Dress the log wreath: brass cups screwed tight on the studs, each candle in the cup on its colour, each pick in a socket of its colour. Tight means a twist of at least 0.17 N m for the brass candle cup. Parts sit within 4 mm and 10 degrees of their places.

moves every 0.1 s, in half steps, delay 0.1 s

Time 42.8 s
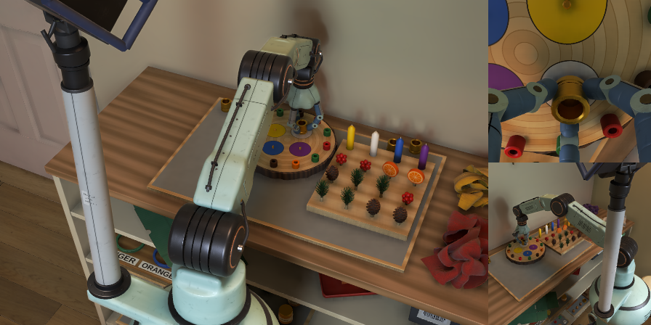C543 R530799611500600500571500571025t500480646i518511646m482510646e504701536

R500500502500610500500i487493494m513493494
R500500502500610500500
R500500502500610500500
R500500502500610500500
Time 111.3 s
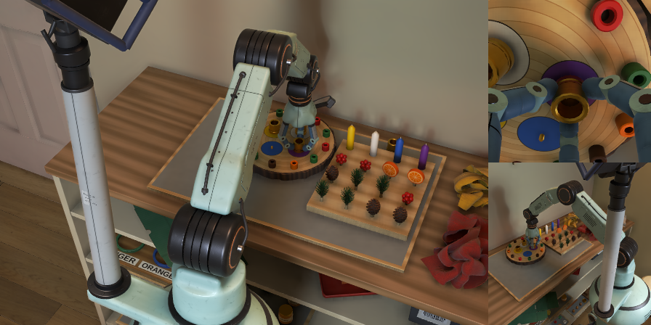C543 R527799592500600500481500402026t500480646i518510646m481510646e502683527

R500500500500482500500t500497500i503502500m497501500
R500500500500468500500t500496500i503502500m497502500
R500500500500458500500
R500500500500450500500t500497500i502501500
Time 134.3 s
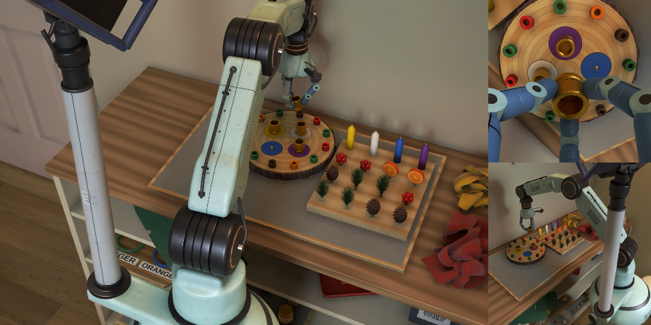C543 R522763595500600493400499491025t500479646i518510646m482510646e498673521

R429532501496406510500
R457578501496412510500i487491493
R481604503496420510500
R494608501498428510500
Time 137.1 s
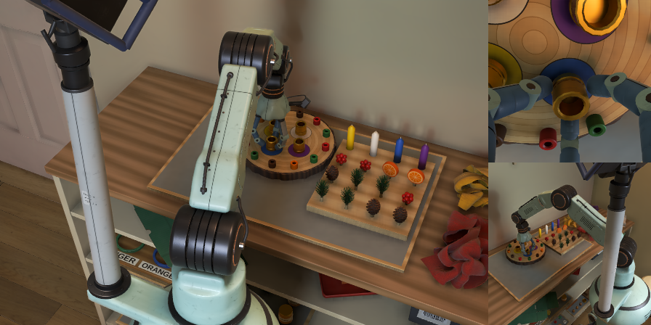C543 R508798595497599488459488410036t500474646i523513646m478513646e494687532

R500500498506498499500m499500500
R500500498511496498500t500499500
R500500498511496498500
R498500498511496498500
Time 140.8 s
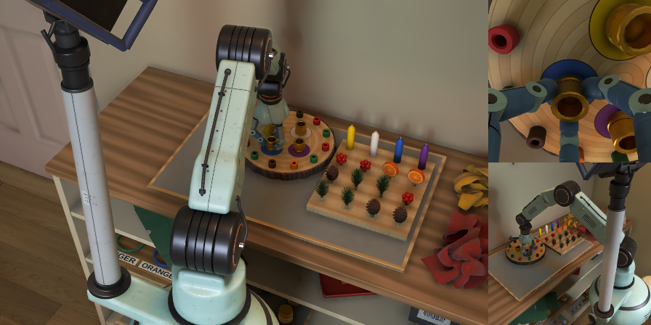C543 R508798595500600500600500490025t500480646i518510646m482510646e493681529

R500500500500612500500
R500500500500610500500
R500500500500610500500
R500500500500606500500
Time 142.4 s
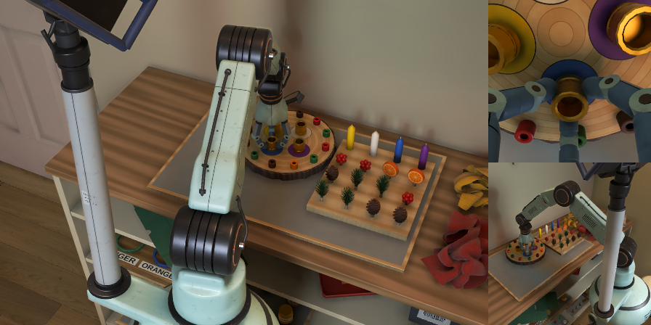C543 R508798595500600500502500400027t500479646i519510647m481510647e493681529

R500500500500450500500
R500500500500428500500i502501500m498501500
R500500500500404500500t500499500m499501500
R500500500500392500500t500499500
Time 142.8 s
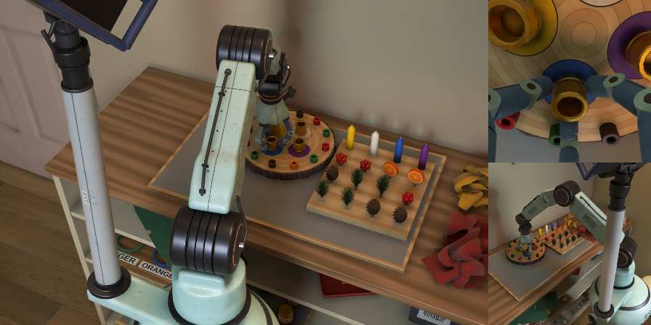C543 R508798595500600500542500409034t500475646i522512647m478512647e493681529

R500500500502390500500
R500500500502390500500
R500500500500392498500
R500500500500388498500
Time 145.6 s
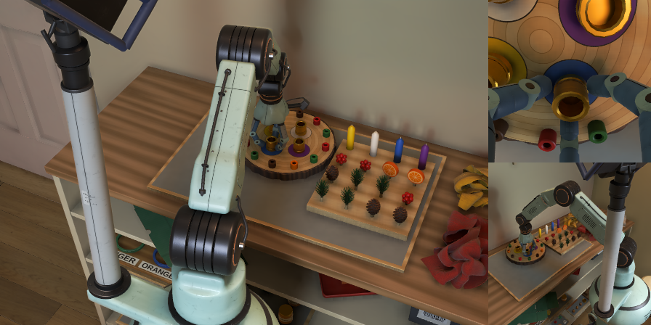C543 R508798595500600500463500407036t500474646i523513646m477513647e493681529

Rt500504500i496498500m504498500
R500500500500506500500
R500500500500516500500i496498500m504498500
R500500500500528500500t500504500i496498500m504498500
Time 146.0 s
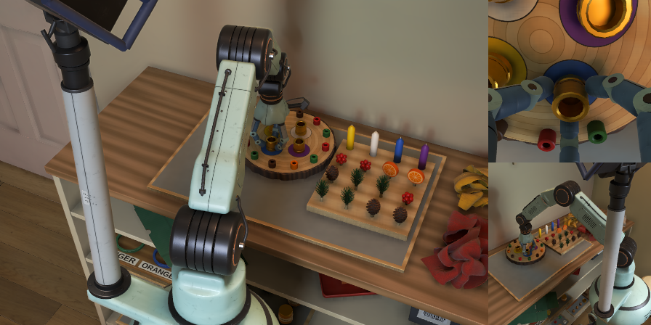C543 R508798595500600500462500408031t500477646i520512647m480512647e494681529

R500500500500540500500i500501500m501500500
R500500500500550500500t500504501
R500500500500574500500t500502499i494497497m506496497
R500500500500598502500t500506497i488493495m511492495
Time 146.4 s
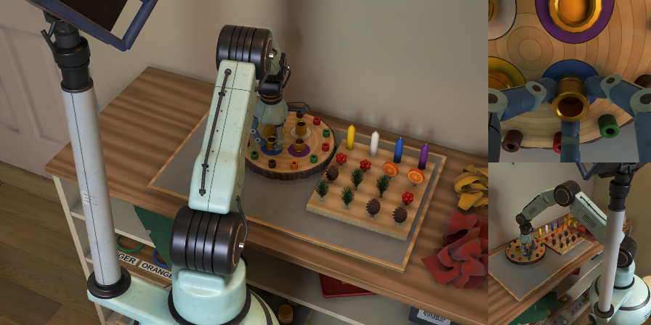C543 R508798595500600500437500422029t500479647i520512647m481512647e493681529

R500500498500608502500t500508495i485491493m514491493
R502500498500610502500t500510495i485492493
R502500500500610500500m514492493
R500500500500612500500
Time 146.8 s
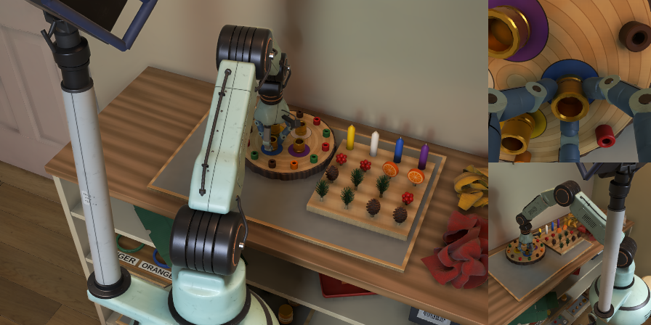C543 R508798595500600500401500489026t500480646i518510646m482510646e494681529

R500500500500610502500
R500500500500608502500
R500500500500610502500
R500500500500612500500
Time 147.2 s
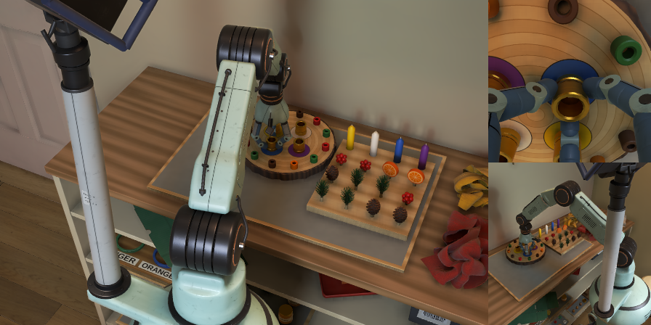C543 R508798595500600500425500566025t500480646i519510646m482511646e494681529

R500500498500610500500
R500500500500610502500
R500500500500608502500
R500500500500610502500
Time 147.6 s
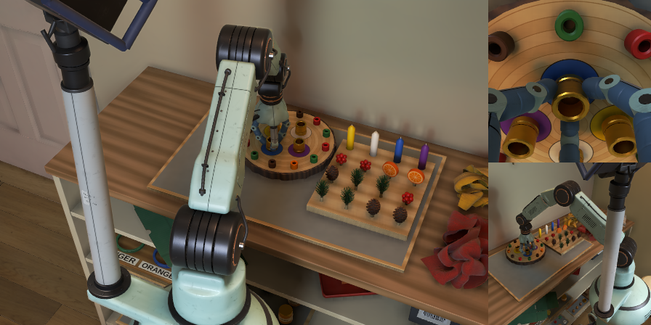C543 R508798595500600500499500600025t500480646i519510646m482510646e494681529

R498500500500610500500
R500500500500612500500
R500500500500610502500
R500500500500610502500
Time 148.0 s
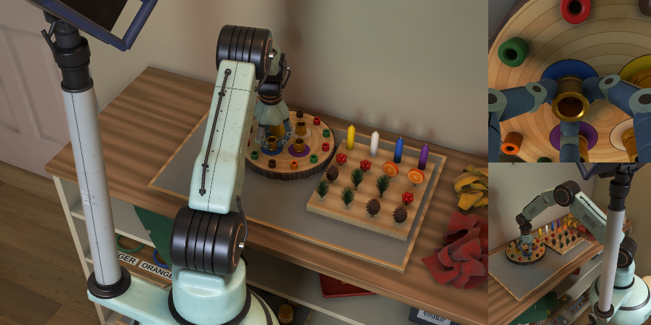C543 R508799595500600500574500568025t500480646i519510646m482510646e493681529

R500500500500610500500
R500500500500610500500
R500500502500610500500
R500500502500610500500
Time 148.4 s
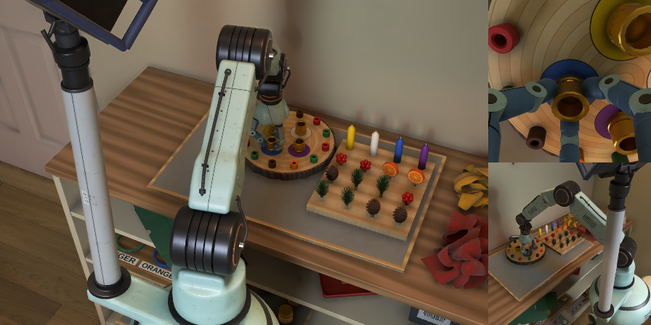C543 R508799595500600500600500491025t500480646i519510646m482510646e493681529

R500500502502610500500
R500500502502610500500
R500500500500610502500
R500500500500608502500
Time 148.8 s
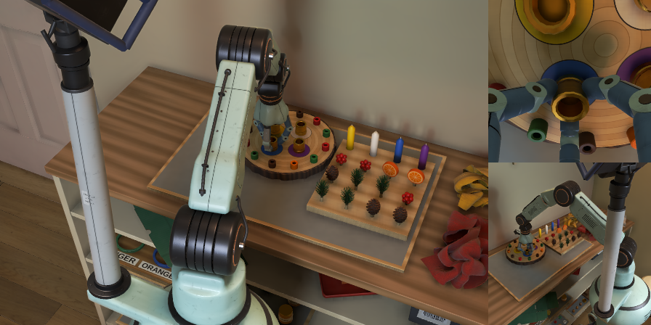C543 R508799595500600500560500420025t500480646i518510646m482510646e493681529

R500500502500586500500
R500500500500560500500
R500500500500532500500
hold
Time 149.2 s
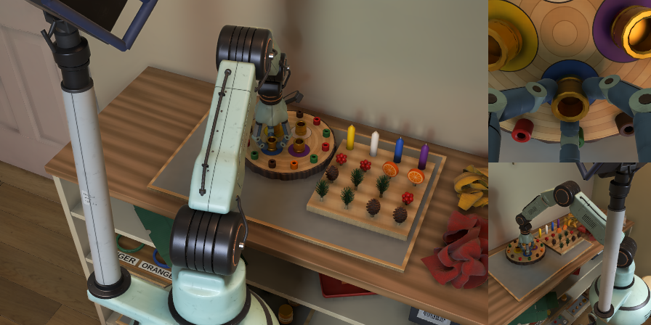C543 R508799595500600500500500400025t500480646i519510646m482510646e493681529

hold
R500500500500498500500t500507497i489494496m510495496
R500500500500494500500t500503499i496498499m504498499
R500500500500480500500t500499500i501500500m499501500
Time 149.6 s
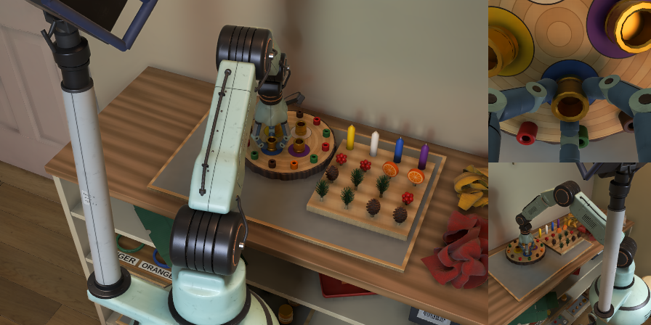C543 R508799595500600500495500400025t500480646i519510646m482510646e493681529

R500500500500466500500t500497500i503501500m497502500
R500500500500448500500t500496500i503502500m497502500
R500500500500432500500
R500500500500414500500i502501500m498501500
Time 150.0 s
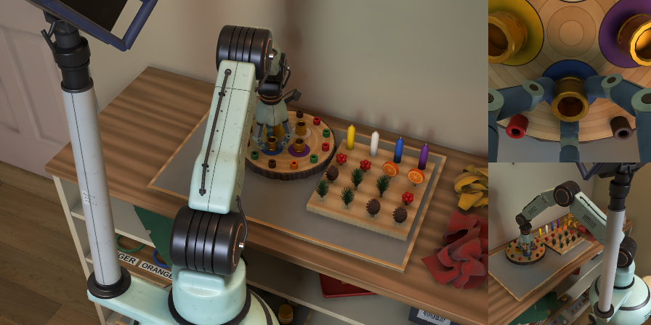C543 R508799595500600500514500401030t500477646i521511647m480511647e493681529

R500500500500398498500t500499500
R500500500502392498500
R500500500500390500500t500499500i501501500m499501500
R502500500500390500500
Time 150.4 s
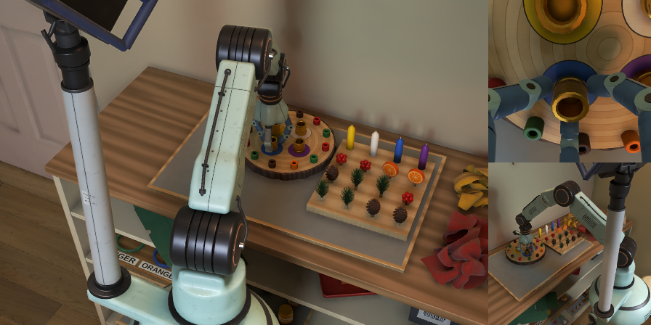C543 R508798595500600500581500441035t500474646i523513647m478513647e493681529

R502500500500388500500
R500500500500392498500
R500500500500392498500
R500500500500390500500
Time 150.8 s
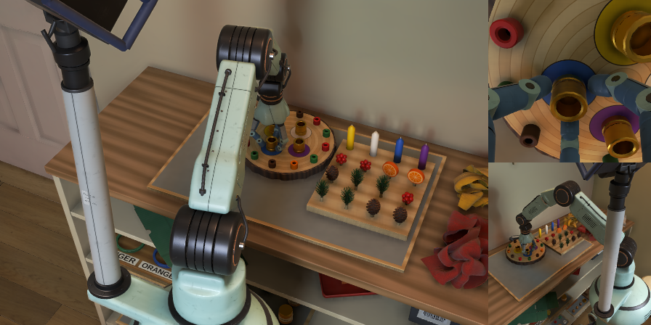C543 R508799595500600500598500520037t500474646i523513647m477513647e493681529

R500500500500390500500
R500500500500390498500
R500500500500390498500
R500500500498392500500
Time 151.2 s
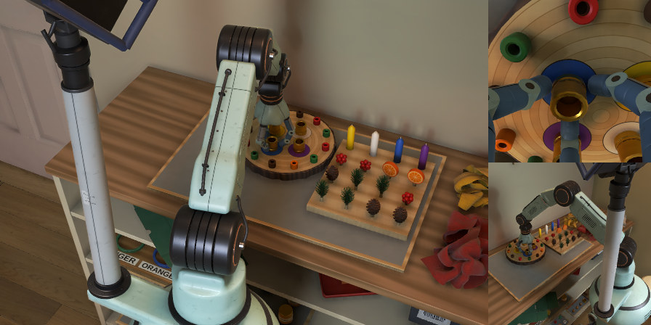C543 R508798595500600501550499586037t500474646i523514647m477514647e493681529

R500500500498390500500
R500500500500390498500
R500500500500388498500
R500500500500392500500
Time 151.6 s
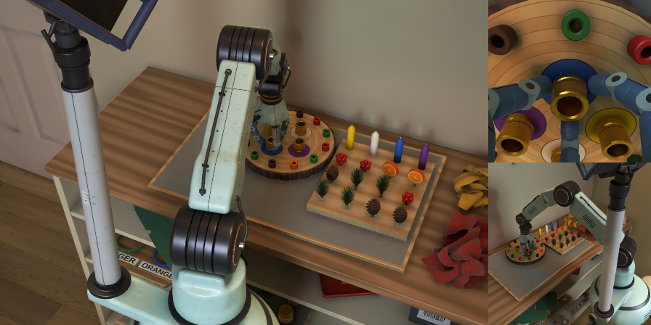C543 R508799595500600500480500598037t500474646i523514647m477514647e493681529

R500500500500390500500
R500500500500388498500
R500500500500392498500
R500500500500392500500
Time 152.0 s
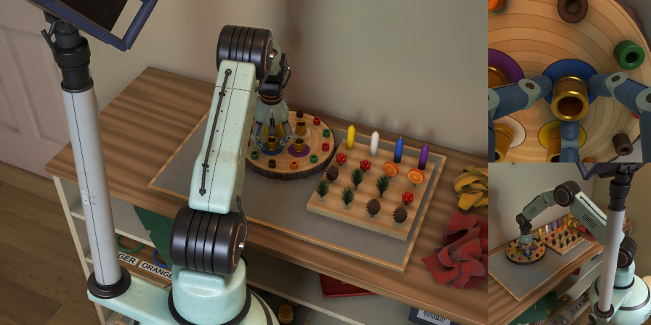C543 R508798595500600500414500550037t500474646i523514647m477514647e493681529

R500500500500390500500
R500500500500390498500
R500500500500392498500
R500500500500406500500
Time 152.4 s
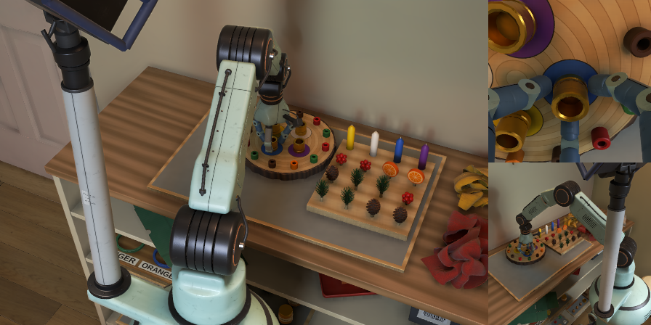C543 R508799595500600500408500461037t500474646i523514647m477514647e493681529

R500500500500426500500
R500500500500458500500
R500500500500486500500
hold
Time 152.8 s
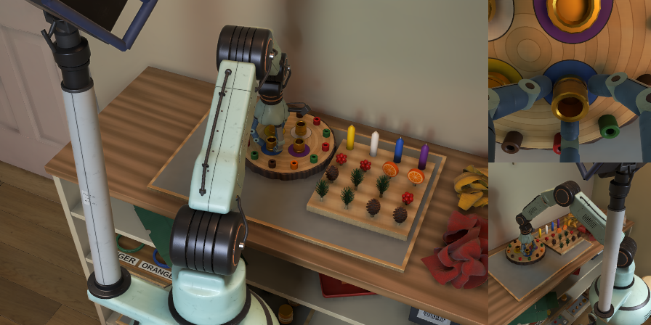C543 R508798595500600500442500419037t500474646i523514647m477514647e494681529

hold
Rt500504501i495497500m504497500
R500500500500502500500
R500500500500504500500t500505500i495497500m505497500
R500500500500508500500t500506500i495497500m505497500
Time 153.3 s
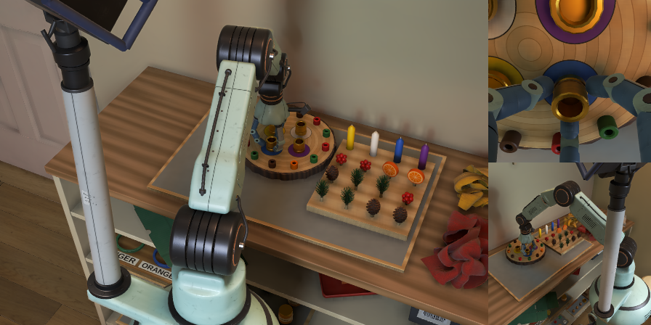C543 R508799595500600500442500418031t500477647i520512647m479512647e494681529

R500500500500520500500t500504500i499500500m501500500
R500500500500534500500t500508497i489494495m510494495
R500502500500552500500t500515492i479489488m520488488
R498502500500570500500t500521488i473485482m526484482
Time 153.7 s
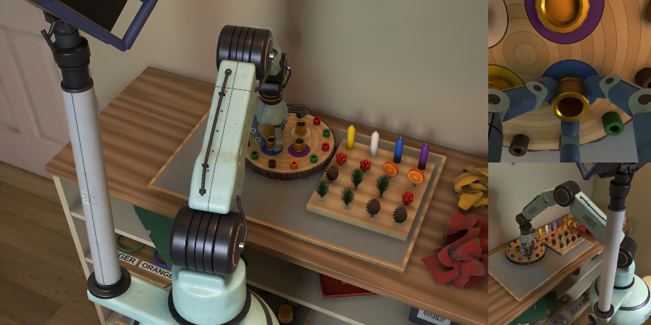C543 R508798595500600500431500428028t500479648i519511647m481512647e494681529

R498500500500588500500t500520489i474486483m525485484
R500500500500602500500t500519490
R500498500500608502500i475486484
R500498502500610502500
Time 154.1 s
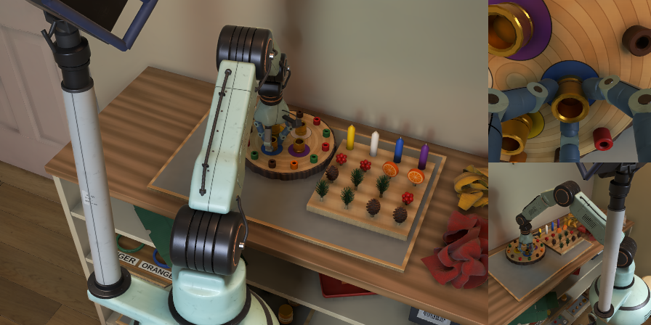C543 R508799595500600500403500474025t500480646i518510646m482510646e493681529

R500500502500610500500
R500500502500610500500
R500500502502612502500
R500500502502608502500
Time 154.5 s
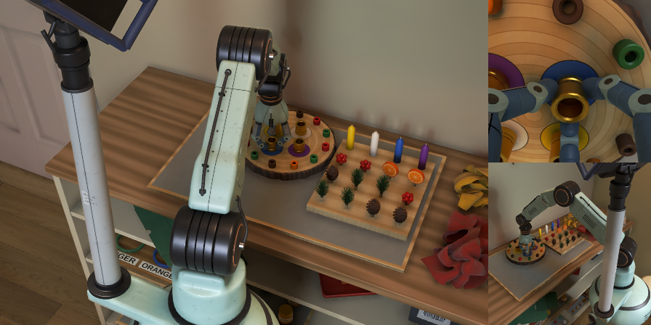C543 R508799595500600500422500563025t500480646i518510646m482510646e493681529

R500500502500612500500
R500500502500612500500
R500500502500608502500
R500500500502610502500
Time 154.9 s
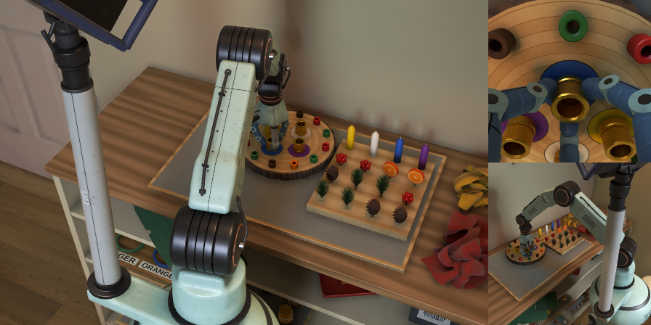C543 R508799595500600500494500600025t500480646i518510646m482510646e493681529

R500500500502610500500
R500500502500612500500
R500500502500612502500
R500500500500610502500
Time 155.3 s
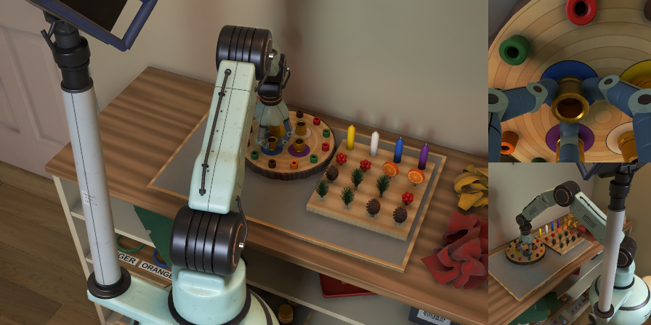C543 R508799595500600500570500572025t500480646i518510646m482510646e493681529

R500500500500610500500
R500500500500610500500
R500500500502610500500
R500500500502610500500
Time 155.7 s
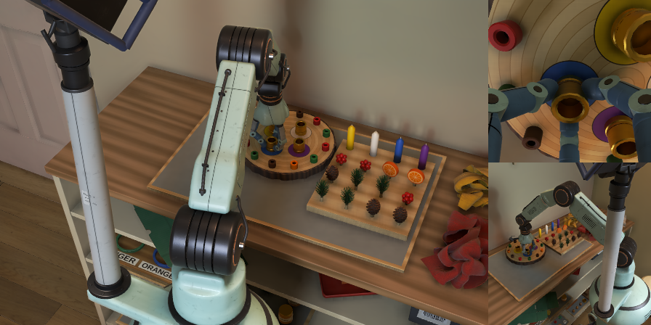C543 R508799595500600500600500496025t500480646i518510646m482510646e493681529

R500500500500610500500
R500502502500606502500
R502502500500594502500i473489485m523485485
R502500500500578500500i471493485m522482485
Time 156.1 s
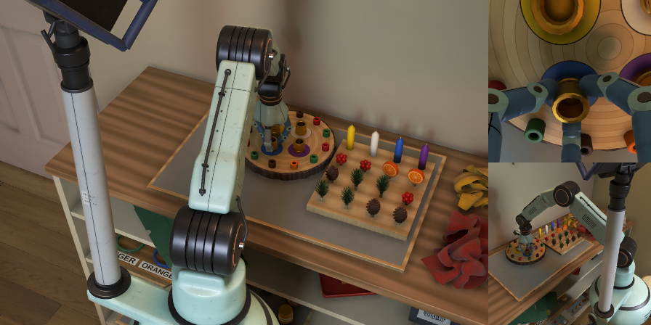C543 R508799595500600500565500424025t500481646i520506646m484513646e493681529

R500500500500544500500i470496485m519479486
R500500500500518500500i470497485m518477486
Rm517476486
Ri469498485m517475486
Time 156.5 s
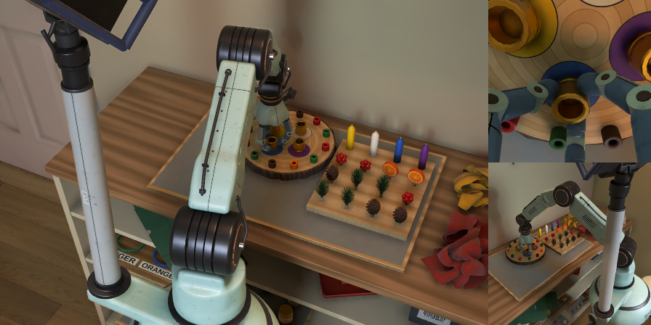C543 R508799595500600500534500406025t500481646i520505646m486516645e494681529

R500500500500502500500t500520489i467497483m518473484
R500500500500512500500t500522489i466497482m519472483
R500500500500522500500t501522488i466497481m520472482
R500500500500518500500t501522488m520472482
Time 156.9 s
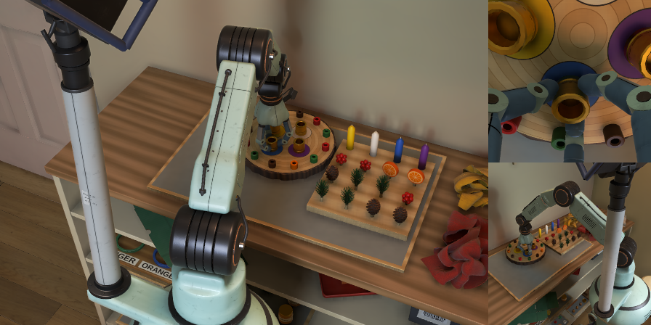C543 R508799595500600500528500404024t500481646i520506646m486515645e494681529

hold
Rt501522488i465499482m519470482
hold
Rt501517492i473496487m518477486
Rt500506498i491499497m506492497
Rt500499500i502500500m500501500
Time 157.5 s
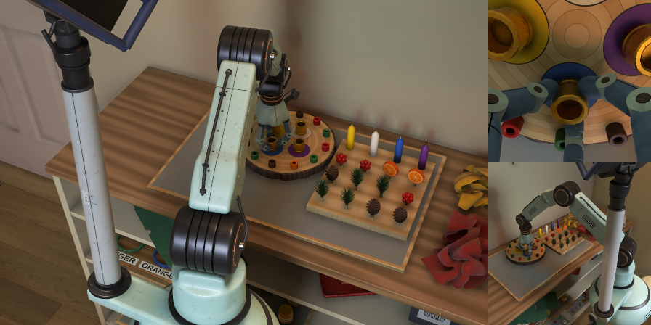C543 R509799595500600500523500403024t500481646i518507645m484515646e494682529

Rt500497500i503501500m498501500
hold
hold
hold
R500498500
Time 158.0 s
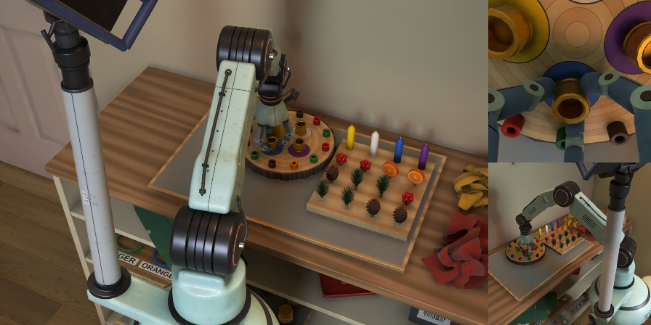C543 R508799595500600500523500403030t500477646i522507646m483516646e493681529

R500494500
R500478500
R506460499
R535448497500498500500
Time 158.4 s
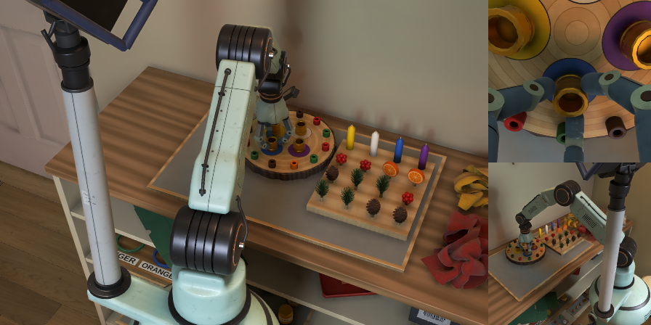C543 R508796595500600500523500403030t500477646i522507646m482516646e493680528

R565448498500496500500
R585456499500494500500t500499500i500503500m498498500
R595464499500490500500m497497500
R598472497500488498500t500499500i500504500
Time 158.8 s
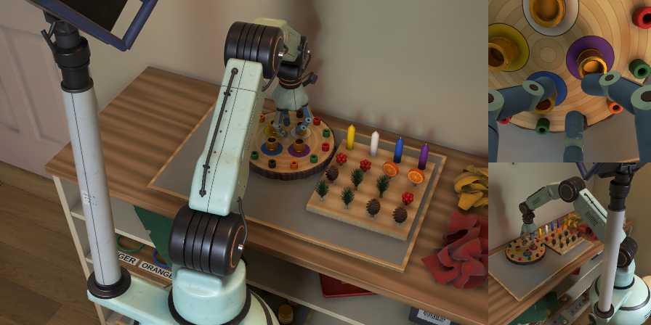C543 R523785595500600500526500403031t500477646i521509646m482515646e498677525

R600474498500486498500i500503500m498498500
R598476497500486500500t500499500i500502500
R598480497500486500500i500501501
R597484499500490498500
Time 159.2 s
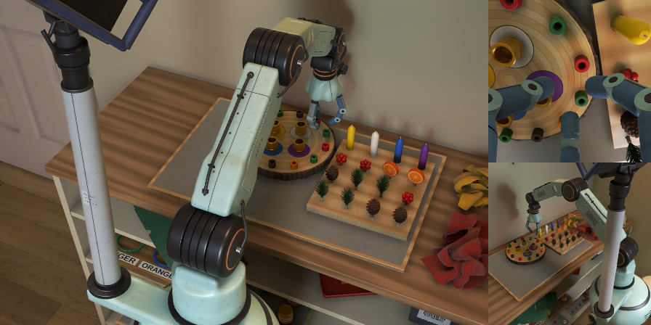C543 R545780594499600500536501407033t500476646i521512646m479512646e508680523

R587494500500492498500
R563510498
R535522499
R514516500
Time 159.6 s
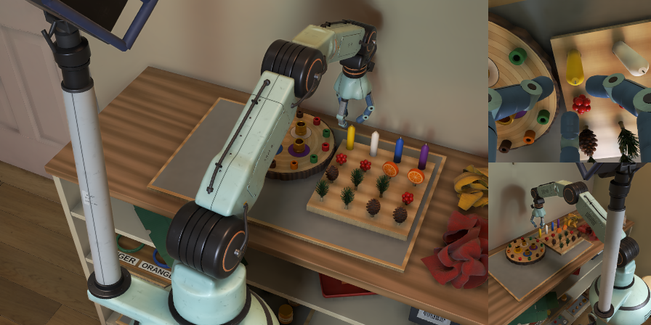C543 R561780594500600500541500409033t500475646i522512647m479512646e517688524

hold
hold
hold
R498522500
R498542500
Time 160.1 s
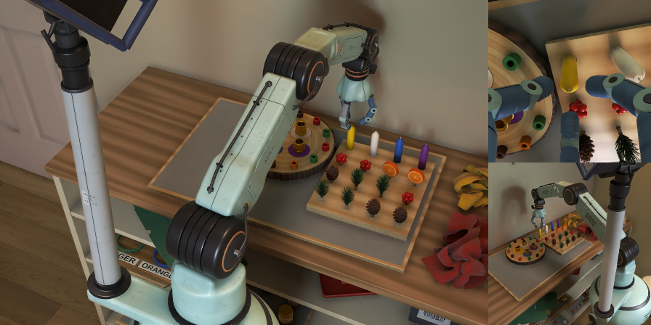C543 R562781594500600500541500409033t500475646i521512647m479512646e518690524

R500548500
R500540500
R500524500
hold
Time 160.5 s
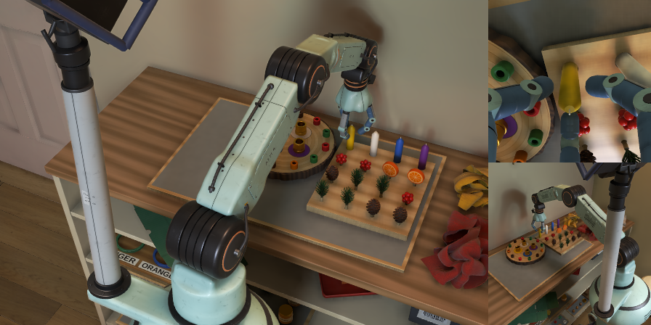C543 R562790594500600500541500409033t500475646i521512647m479512646e519694526

hold
Rt500504500i495497500m504498500
R502500502
Rt500504500m504498500
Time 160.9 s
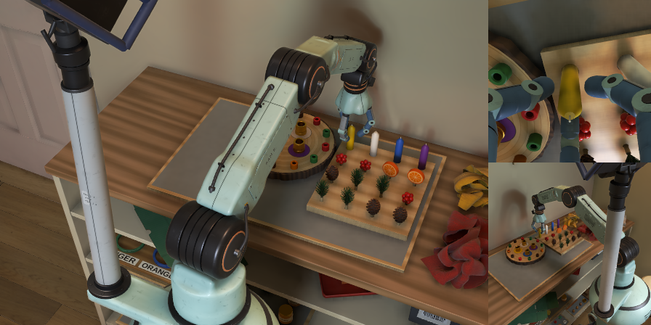C543 R562791594500600500541500409029t500477646i520511647m481512646e519694526

Rt500504500i495497499m504497500
Rt500504500i495497499m504497500
Rt500504500i496498500
Rt500504500i496498500m504498500
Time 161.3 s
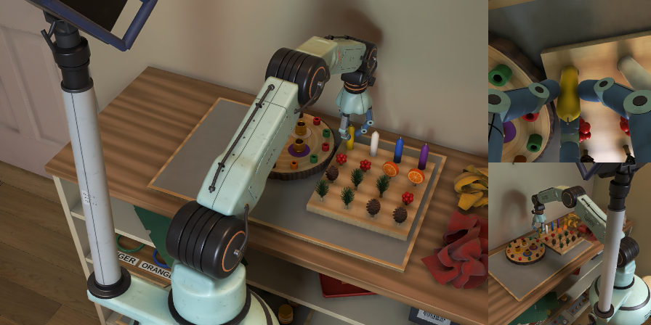C543 R562791594500600500541500409019t500482646i515508646m485509646e519695526

R500496500t500502499i497498498m504498498
R500480500t500508496i489493493m512493493
R496460501t500514492i481489487m519489487
R481442507500496500500t500516492i480489487m520488487
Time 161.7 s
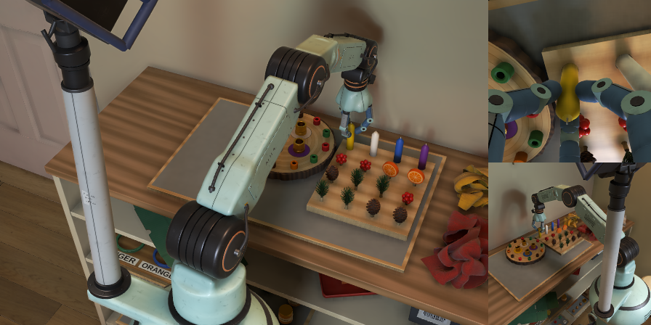C543 R562788594500600500541500409015t500484646i513507646m487508646e519694526

R459436514498492500500t500515492
R433444524498488500500
R414460533500484500500
R403474537500482500500i480490488
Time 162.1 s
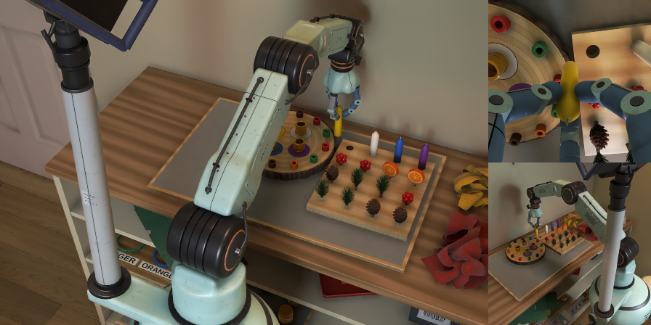C543 R551776598501600500547500412014t500484646i512506645m487508645e513687525

R401482539500482502500
R401486539500482502500
R401488539500482500500
R403494537500482500500
